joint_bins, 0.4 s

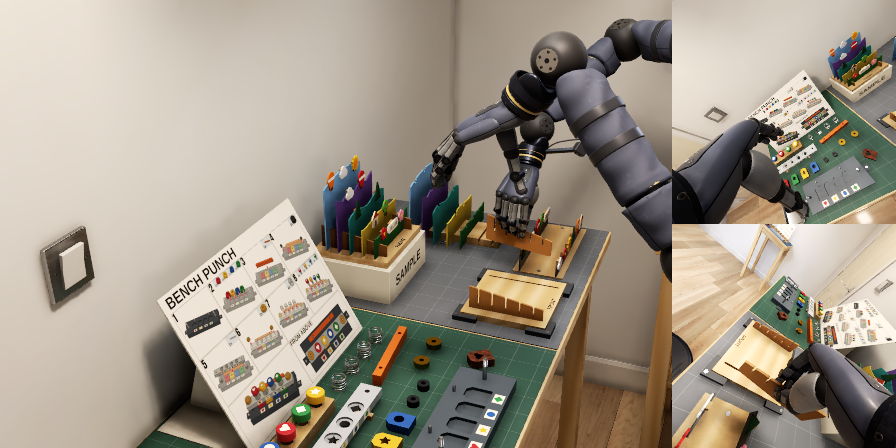R joints 83 35 -114 98 107 -28 -42, 467 -37 117, 2 6 -100, 4 100 6, 0, tips 15 38 124, 21 53 126, 4 52 124, -13 50 121, -27 49 109. L joints 3 73 39 118 79 -100 17, 404 459 432, 0 0 -100, -100 0 0, 96, tips 15 12 123, 21 -106 124, 4 -106 125, -13 -107 122, -28 -104 102. Torso joints 812. Base. Camera 50 1599 929, 42 -80 -43, -89 -45 -4

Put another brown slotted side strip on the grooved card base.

113 106 132 114 135 120 100 0 128 128 128 128 128 128 128 128 128 128 128 128 128 128 128 128 128 128 128 128 128 128 255 128 128 128 128 128 128 128 128 128 128 128 128 128 128 128 128 128 128 128
